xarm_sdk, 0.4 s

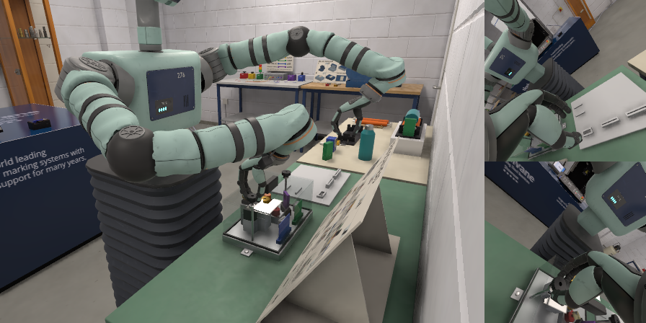R 402 -103 145, 0 0 -100, -96 26 0, 19, tips 13 22 104, 20 54 105, 5 52 105. L 511 301 213, 0 0 -100, 95 32 0, 35, tips 13 -15 104, 20 -63 106, 6 -63 105. Base. Camera 715 -652 469, -49 80 -36, 85 52 -2
right.set_servo_cartesian([402.2, -102.9, 144.6, 180.0, -0.1, -105.2])
right.set_gripper_position(198)
right.move_thumb(12.7, 21.6, 104.2)
right.move_index(19.5, 53.7, 105.0)
right.move_middle(5.2, 52.3, 105.4)
left.set_servo_cartesian([510.9, 301.1, 212.7, 179.8, 0.0, 108.9])
left.set_gripper_position(372)
left.move_thumb(13.0, -15.3, 104.5)
left.move_index(20.0, -62.9, 105.6)
left.move_middle(5.6, -63.4, 105.0)
base.move(0.0, 0.0, 0.0)

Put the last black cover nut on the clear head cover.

right.set_servo_cartesian([401.1, -102.3, 142.8, 180.0, -0.2, -105.3])
right.set_gripper_position(38)
right.move_thumb(13.8, 31.6, 102.1)
right.move_index(18.7, 47.7, 103.2)
right.move_middle(5.1, 48.5, 104.1)
left.set_servo_cartesian([511.0, 301.3, 212.7, 179.8, -0.1, 108.9])
left.set_gripper_position(368)
left.move_thumb(13.3, -15.7, 104.8)
left.move_middle(5.7, -63.3, 105.0)
base.move(-0.1, 0.0, 0.0)
